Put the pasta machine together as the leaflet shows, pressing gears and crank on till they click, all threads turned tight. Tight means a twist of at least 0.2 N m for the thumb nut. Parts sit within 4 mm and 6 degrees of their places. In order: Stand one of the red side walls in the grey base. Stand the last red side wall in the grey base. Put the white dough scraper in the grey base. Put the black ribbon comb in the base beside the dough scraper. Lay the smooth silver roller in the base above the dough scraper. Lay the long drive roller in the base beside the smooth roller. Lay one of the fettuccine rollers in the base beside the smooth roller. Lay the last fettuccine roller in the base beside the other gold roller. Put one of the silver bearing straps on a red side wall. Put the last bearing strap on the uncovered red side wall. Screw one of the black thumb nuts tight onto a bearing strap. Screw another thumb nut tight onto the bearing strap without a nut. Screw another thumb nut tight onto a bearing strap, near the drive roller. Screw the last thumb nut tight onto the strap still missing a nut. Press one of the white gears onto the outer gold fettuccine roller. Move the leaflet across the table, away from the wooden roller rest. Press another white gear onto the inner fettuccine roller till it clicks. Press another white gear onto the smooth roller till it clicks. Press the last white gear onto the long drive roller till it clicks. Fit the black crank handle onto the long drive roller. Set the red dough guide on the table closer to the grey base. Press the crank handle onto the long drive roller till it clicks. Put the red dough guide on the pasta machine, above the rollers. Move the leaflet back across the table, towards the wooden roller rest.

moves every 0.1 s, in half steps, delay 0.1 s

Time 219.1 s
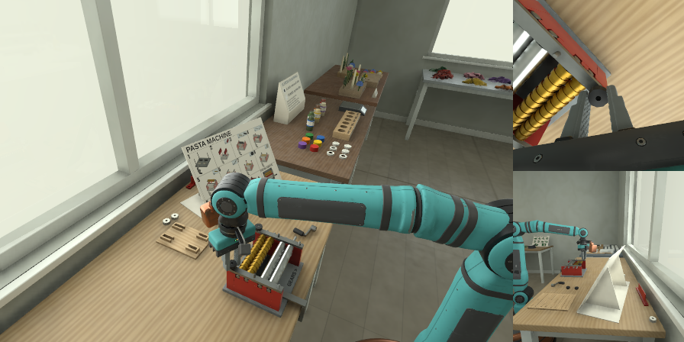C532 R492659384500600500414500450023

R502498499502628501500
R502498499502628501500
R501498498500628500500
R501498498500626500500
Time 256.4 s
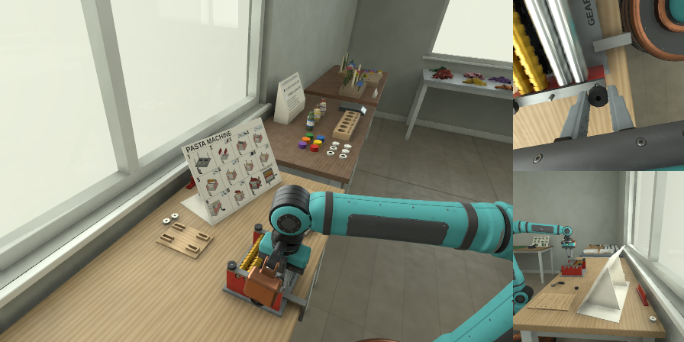C532 R523655370499600501590501457024

hold
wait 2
R504498501
R504500501
hold
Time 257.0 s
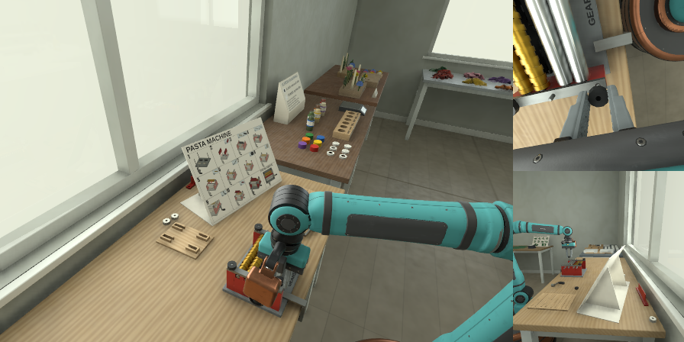C532 R523655370500600501590500457024

hold
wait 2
R502500501
R502502501
R502506501
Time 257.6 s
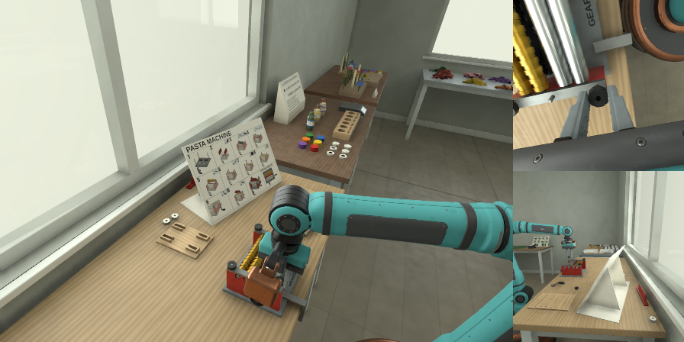C532 R523656370500600501590500457024

R502508499
R502510499
R502510499
R502508501
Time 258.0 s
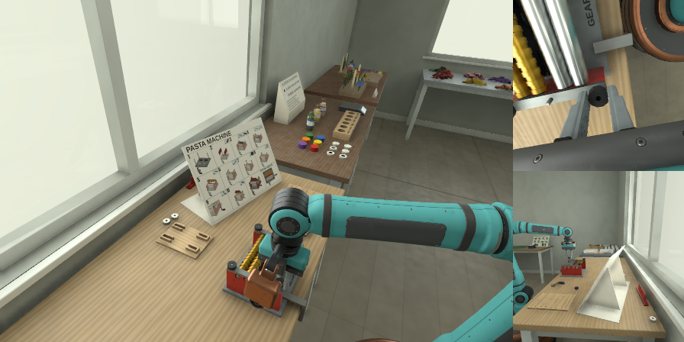C532 R523658370500600501590500457024

R502508501
R502508501
R502510499
R502498501
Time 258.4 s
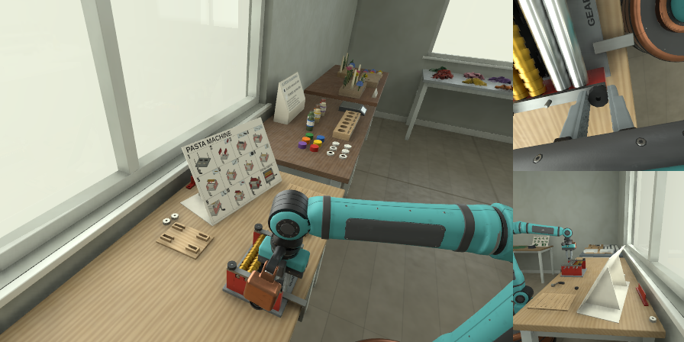C532 R523659370500600500590500457024

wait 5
R502498501500542500500
R502498501500586500500
R502498501500618500500
R502498501500624500500
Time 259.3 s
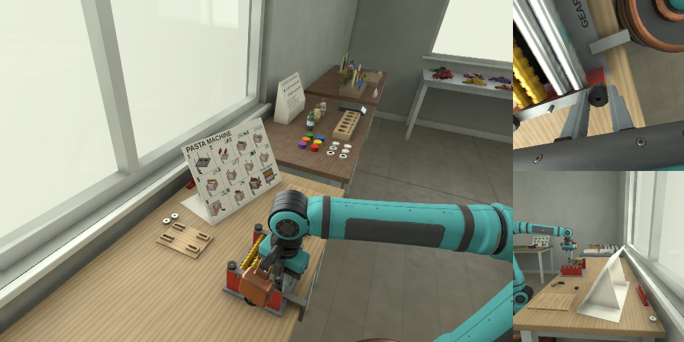C532 R523659370500600500579500439024

R502498499502626501500
R502498499502626501500
R504498499502626501500
R504498499501624502500
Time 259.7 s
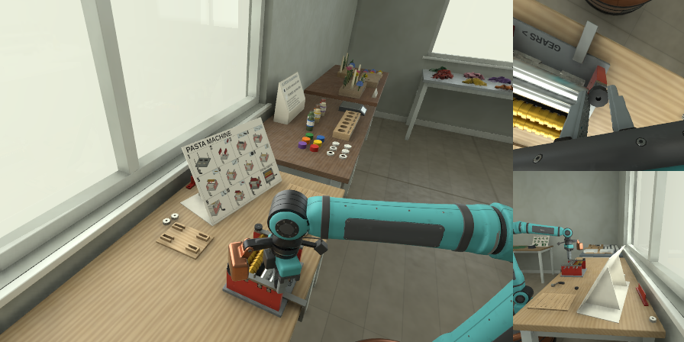C532 R523659370500600500514500401024

R504498499501626502500
R502498499502626501500
R502498499500626500500
R502498499500626500500
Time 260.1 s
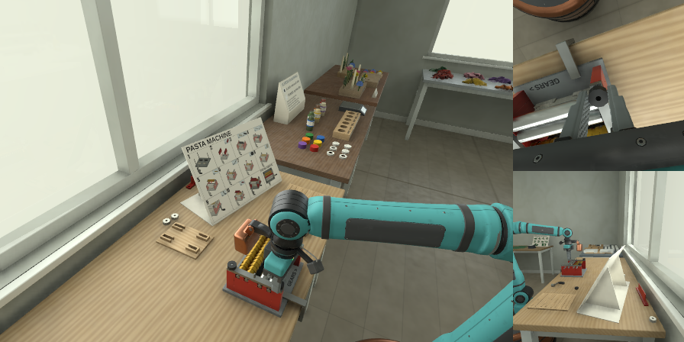C532 R523659370500600501441500419024

R502498499500626500500
R502498499500626500500
R502498499500626500500
R502498499500626500500
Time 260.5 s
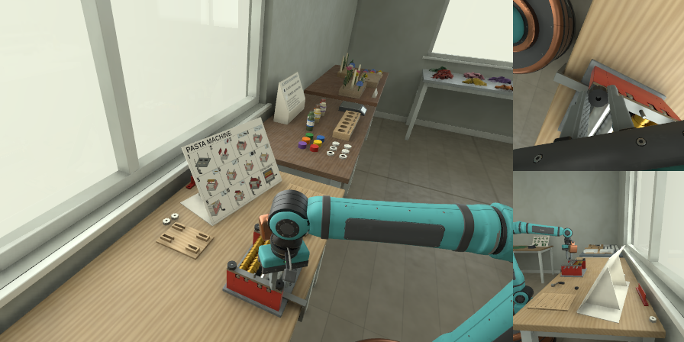C532 R523659370500600500401500483024

R502498499502626501500
R502498499501624502500
R502498499501624502500
R502498499499626502500
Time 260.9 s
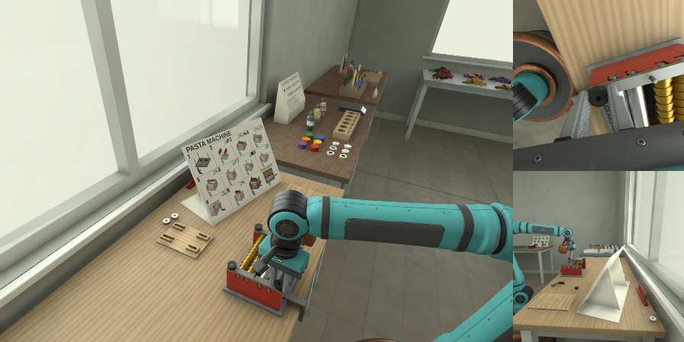C532 R523659370500600501418500557024

R502498499499626502500
R502498499499620502500
R502498499500582500500
R502498499500542500500
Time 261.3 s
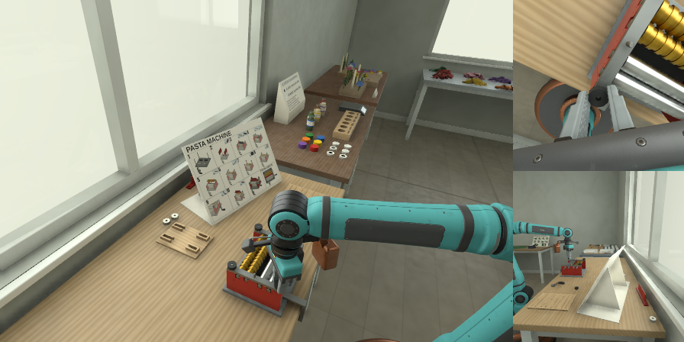C532 R523659370500600501480499598024

hold
hold
hold
R502498499500484500510
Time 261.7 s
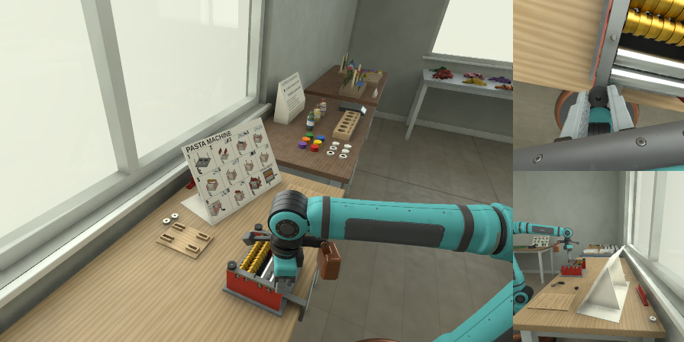C532 R523659370500600501499499600024

R502498499500462500500
R502498501500426500500
R502498501500396500500
R502498501500378500500
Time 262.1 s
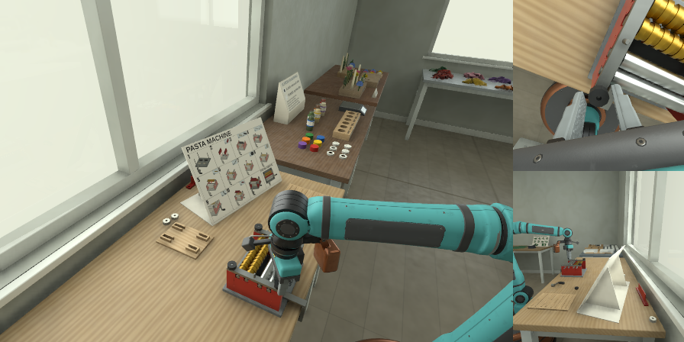C532 R523659370500600500471500596034

R502498499500372500500
R502498499500372500500
R501498498500370500500
R500498500500370500500
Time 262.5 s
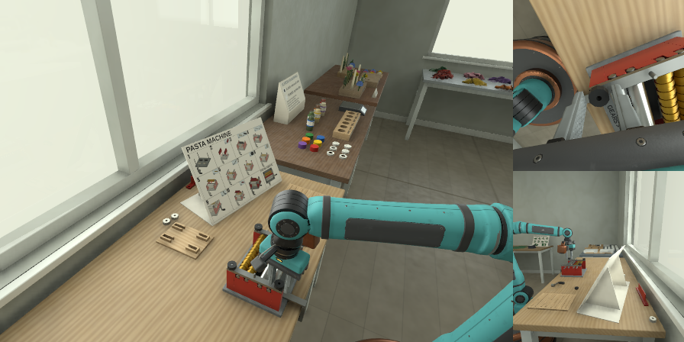C532 R523659370500600500412500547034

R502498501500370500500
R502498501500372500500
R502498499500372500500
R502498499500372500500
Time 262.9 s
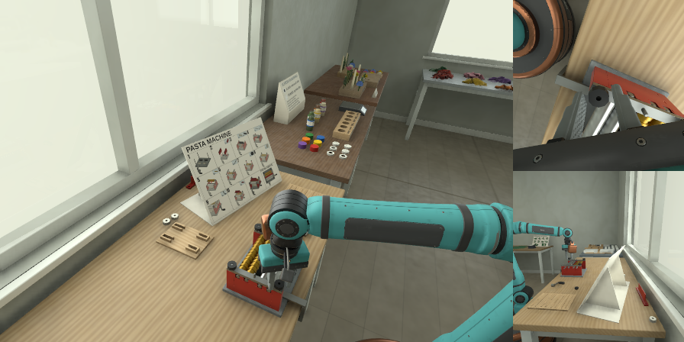C532 R523659370500600500405500470034

R502498499500370500500
R502498501500370500500
R502498501500370500500
R502498501500372500500
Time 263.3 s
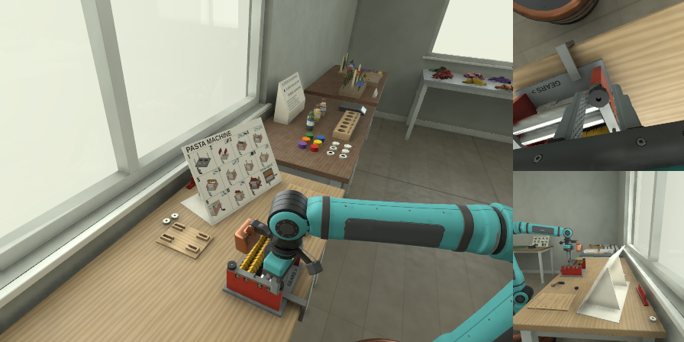C532 R523659370501600500455501411034

R502498499500372500500
R502498499500372500500
R502498499500370500500
R502498501498370499500
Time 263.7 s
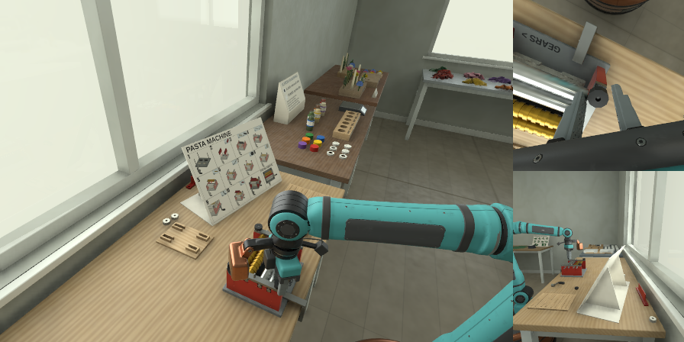C532 R523659370500600501532501405034

R502498501499370498500
R502498501499372498500
R502498499500372500500
R502498499500372500500
